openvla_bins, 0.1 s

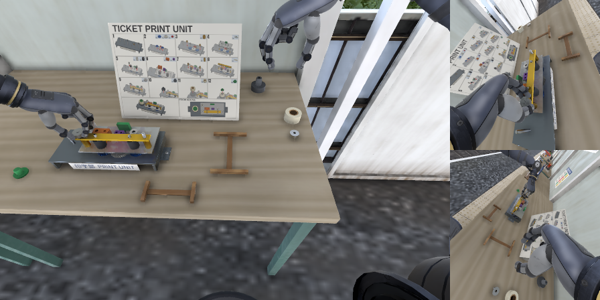R 129 -187 462, 1 64 76, -99 -8 7, 45, tips 15 17 124, 23 76 125, 7 76 125, -10 41 66, -21 39 60. L -396 -45 584, 1 64 77, -90 34 -28, 18, tips 20 -32 123, 24 -62 124, 5 -67 125, -10 -43 56, -22 -42 51. Base. Head -14 50. Camera 1377, -1 -64 -76

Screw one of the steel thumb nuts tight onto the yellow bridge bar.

128 128 128 128 128 128 119 128 128 128 128 128 128 128 128 128 128 128 128 128 128 128 128 128 128 128 128 128 52 129 130 128 128 127 128 128 127 127 128 128 128 128 128 128 128 128 128 128 128
